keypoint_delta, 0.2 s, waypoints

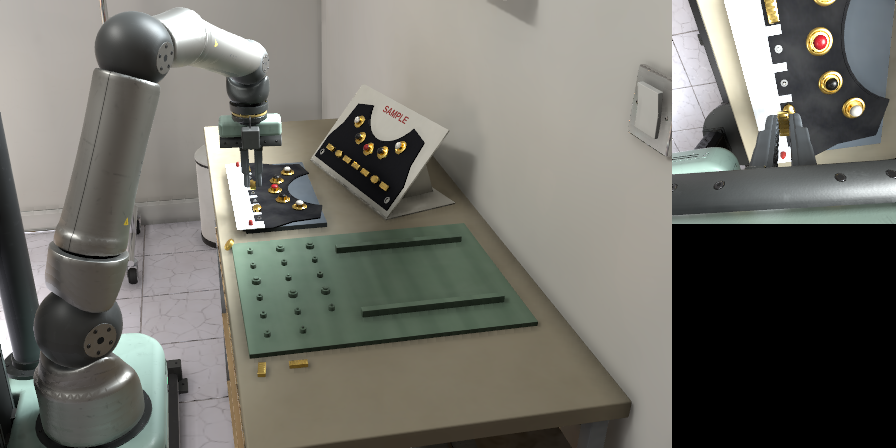R -155 598 1354, 0 100 -1, 99 0 12, 10. Camera 671, 0 45 89, 100 0 0

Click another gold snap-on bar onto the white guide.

R494508547510500503490500503
